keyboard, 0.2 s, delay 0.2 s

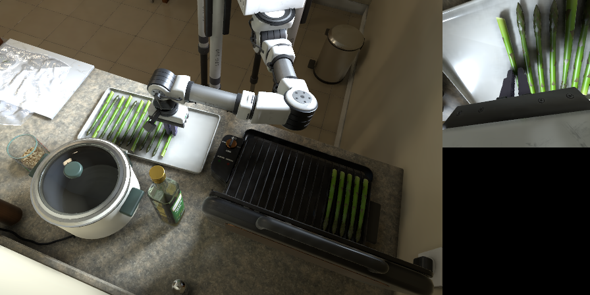R -135 827 527, 0 100 -1, -96 0 29, 9. Base. Camera 1756, 3 87 49, 100 -3 0

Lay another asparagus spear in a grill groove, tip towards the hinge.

> d30 r38 s16 q9 j1 x2
